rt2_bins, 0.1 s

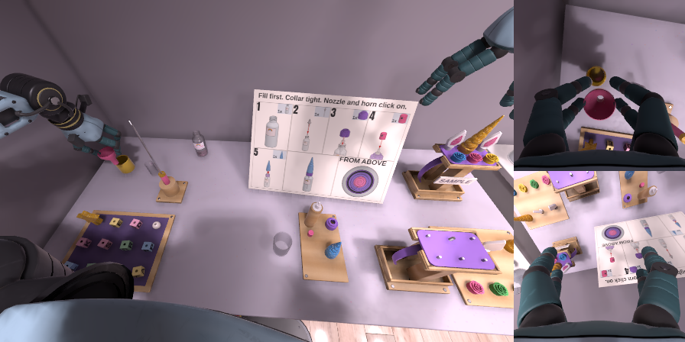R 525 -233 364, 0 0 -100, 0 100 0, 112, tips 19 -66 131, 19 66 131, -19 66 131, -19 -66 131. L 405 574 128, 27 13 -95, 37 -93 -2, 23, tips 19 21 129, 19 -18 129, -19 -29 131, -19 30 131. Base. Head 17 52. Camera 124 24 559, 59 18 -79, 29 -96 0

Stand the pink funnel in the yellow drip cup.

0 128 128 128 128 128 128 0 128 128 128 128 128 128 128 128 128 128 128 128 128 128 128 128 128 128 204 128 128 128 128 128 128 128 128 128 128 128 128 128 128 128 128 128
